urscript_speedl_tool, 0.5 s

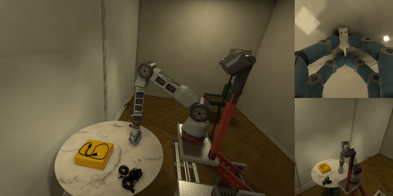R -29 820 938, -2 100 -5, 73 5 69, 11, tips 18 -12 146, 18 14 146, -18 7 147, -18 -4 147. Base. Camera 835, 4 39 92, 100 -9 0

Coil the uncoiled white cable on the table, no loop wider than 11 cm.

speedl(in_tool([0.009, 0.025, -0.003, 0.03, 0.01, 2.01]), a=5)
rq_move(255)
set_thumb([0.000, 0.004, -0.002])
set_index([0.000, -0.008, -0.005])
set_middle([0.000, -0.008, -0.004])
set_ring([0.000, 0.006, -0.006])
set_base([0.000, 0.000, 0.000])
